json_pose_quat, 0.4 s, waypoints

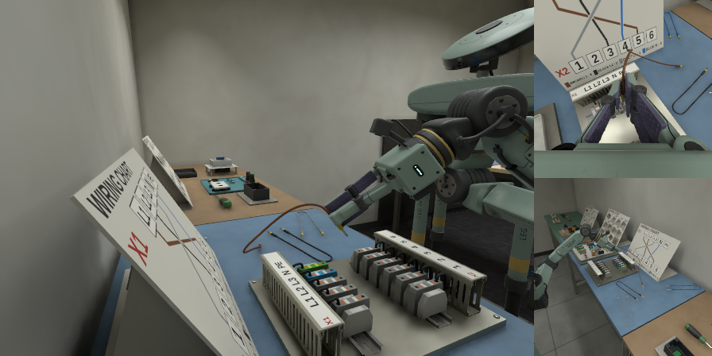R 804 -51 166, 52 -59 -61, -77 -64 -4, 6. Base. Camera 1168 170 307, -67 -72 -19, -73 69 -2
{"arm": {"position": [0.804, -0.051, 0.166], "rotation": [0.169, 0.809, -0.392, 0.405], "gripper": 0.006}, "base": [0.000, 0.000, 0.000]}

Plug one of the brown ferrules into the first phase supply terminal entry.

{"arm": {"position": [0.828, -0.006, 0.117], "rotation": [0.184, 0.811, -0.365, 0.418], "gripper": 0.000}}
